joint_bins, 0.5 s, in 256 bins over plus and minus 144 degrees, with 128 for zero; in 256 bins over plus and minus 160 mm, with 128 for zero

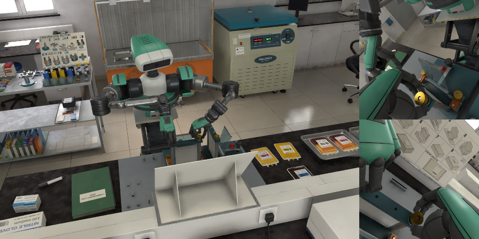R joints 108 24 -89 110 64 -88 86, 479 27 227, -1 1 -100, 100 0 -1, 21, tips 15 29 124, 24 65 125, 7 65 124, -10 41 57, -22 41 51. L joints 98 51 -80 86 126 -92 -75, 480 178 227, 0 0 -100, 41 91 0, 21, tips 15 -29 124, 23 -65 125, 6 -65 125, -10 -42 57, -21 -40 52. Torso joints 238. Base. Camera 1816 -171 1187, -84 15 -52, 21 98 -4

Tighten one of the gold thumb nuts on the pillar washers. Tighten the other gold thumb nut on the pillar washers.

124 138 131 130 135 148 90 65 127 121 130 129 132 129 128 132 129 128 127 129 128 127 129 128 140 127 144 119 149 161 67 128 135 130 128 123 129 128 124 129 128 128 129 128 128 129 129 128 128 128
